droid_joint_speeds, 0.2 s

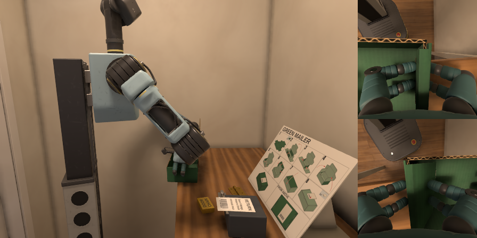R joints 38 22 -82 103 44 -80 13, 307 12 811, -4 14 -99, 42 90 11, 32, tips 18 -24 109, 19 24 109, -19 28 112, -19 -24 109. L joints 53 38 -91 89 66 -81 -58, 376 201 782, -23 15 -96, 39 92 5, 6, tips 19 14 108, 19 -8 107, -19 -12 106, -19 13 108. Torso joints 781. Base. Camera 19 -887 1260, 30 94 -19, 95 -31 -1

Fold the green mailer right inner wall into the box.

[-0.02, -0.07, 0.05, -0.21, 0.28, -0.03, -0.18, 0.79, 0.000, 0.023, 0.001, 0.000, -0.016, -0.001, 0.000, 0.000, 0.000, 0.000, 0.022, 0.002, 0.00, 0.00, 0.00, 0.00, 0.00, 0.00, 0.00, 1.00, 0.000, 0.000, 0.000, 0.000, 0.000, 0.000, 0.000, 0.000, 0.000, 0.000, 0.000, 0.000, 0.000, 0.000, 0.000, 0.00]
